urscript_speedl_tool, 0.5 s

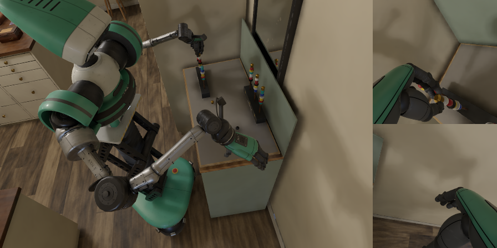R 92 707 392, 0 100 0, 97 0 -23, 96, tips 15 -12 123, 21 106 124, 4 106 125, -13 107 122, -28 104 102. L -47 818 1136, 0 100 -1, -45 -1 -89, 11, tips 15 -34 125, 24 -61 126, 7 -60 126, -10 -40 66, -21 -39 59. Base. Camera 1865, -11 78 61, 99 14 0

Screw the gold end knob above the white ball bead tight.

speedl(in_tool([0.000, 0.000, 0.000, 0.00, 0.00, 0.00]), a=5) # right
rq_move(0) # right
set_thumb([0.000, 0.000, 0.000]) # right
set_index([0.000, 0.000, 0.000]) # right
set_middle([0.000, 0.000, 0.000]) # right
set_ring([0.000, 0.000, 0.000]) # right
set_little([0.000, 0.000, 0.000]) # right
speedl(in_tool([-0.002, -0.002, 0.001, -0.02, -0.01, 1.64]), a=5) # left
rq_move(255) # left
set_thumb([0.004, -0.022, -0.010]) # left
set_index([-0.001, 0.006, -0.003]) # left
set_middle([-0.002, 0.007, -0.005]) # left
set_ring([0.000, -0.001, -0.008]) # left
set_little([0.002, 0.000, -0.006]) # left
set_base([0.000, 0.000, 0.000])
